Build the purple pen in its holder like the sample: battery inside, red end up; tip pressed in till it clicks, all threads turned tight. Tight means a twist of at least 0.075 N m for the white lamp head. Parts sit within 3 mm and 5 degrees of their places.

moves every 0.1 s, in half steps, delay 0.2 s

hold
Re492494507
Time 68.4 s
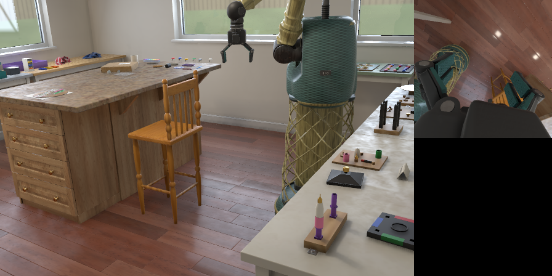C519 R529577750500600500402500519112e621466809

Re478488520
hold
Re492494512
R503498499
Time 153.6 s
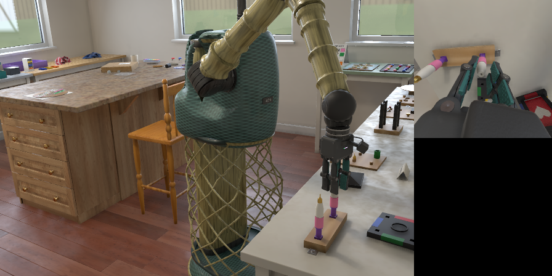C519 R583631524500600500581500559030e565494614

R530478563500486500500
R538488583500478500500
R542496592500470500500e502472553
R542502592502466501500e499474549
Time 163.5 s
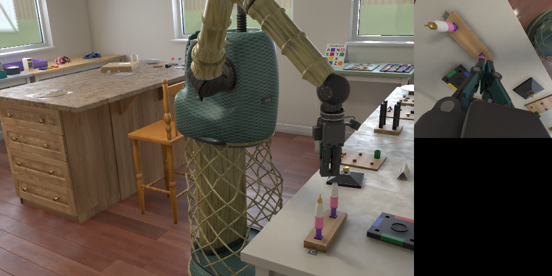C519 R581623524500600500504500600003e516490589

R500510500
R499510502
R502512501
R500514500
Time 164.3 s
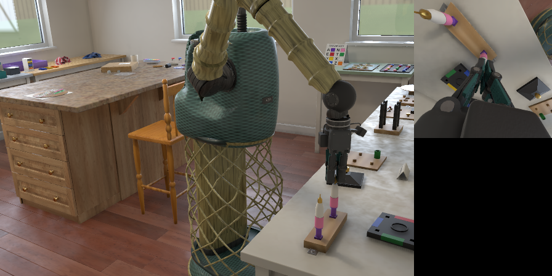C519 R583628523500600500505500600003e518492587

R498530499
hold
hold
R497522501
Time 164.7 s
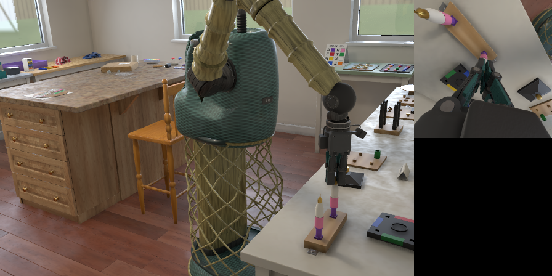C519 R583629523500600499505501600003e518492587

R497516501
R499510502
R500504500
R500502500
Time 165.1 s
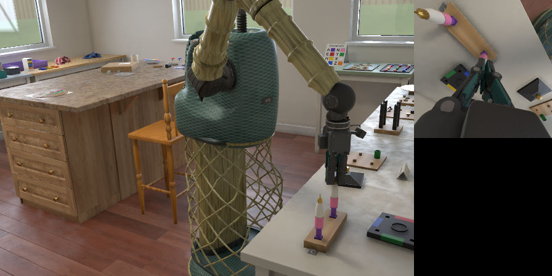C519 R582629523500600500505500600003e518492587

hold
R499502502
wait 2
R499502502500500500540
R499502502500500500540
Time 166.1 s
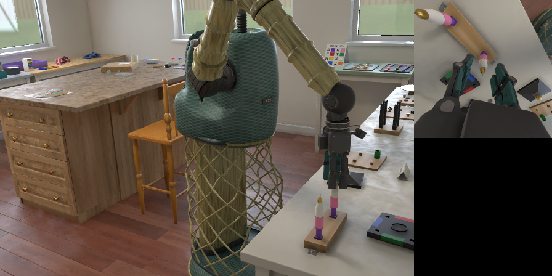C519 R582629523500600500505500600050e518492587

R511462501
R529442504e501484516
R549432505e511484517
R563440505e527490518
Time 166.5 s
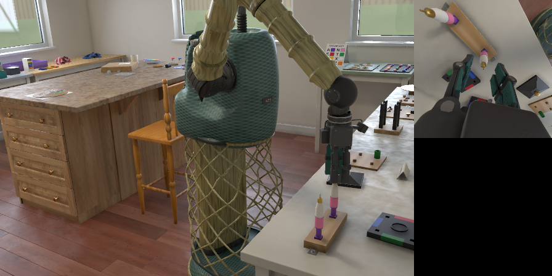C519 R585621524500600500505500600050e517489590

R563458505e534498513
R550478503e529504504
R531492500
R515500501
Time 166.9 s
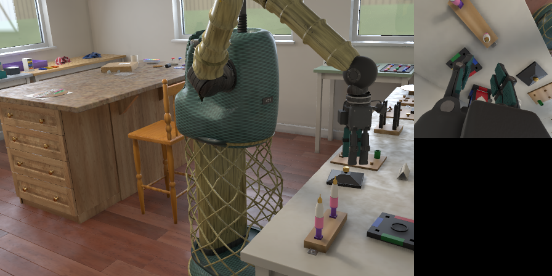C519 R598611524500600500505500600050e523488593

hold
hold
hold
hold
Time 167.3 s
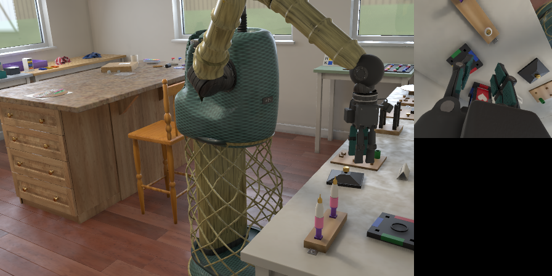C519 R600611524500600500505500600050e525488593

hold
hold
hold
hold
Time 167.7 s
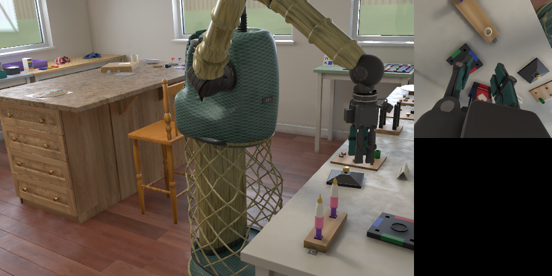C519 R600611524500600500505500600050e525488593

hold
hold
hold
hold
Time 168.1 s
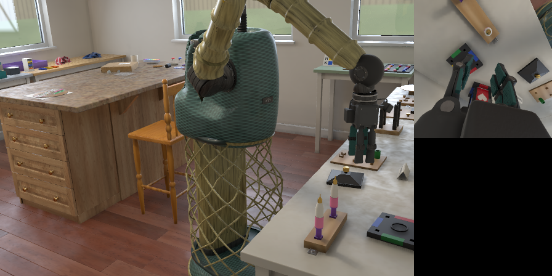C519 R600611524500600500505500600050e525488593

done
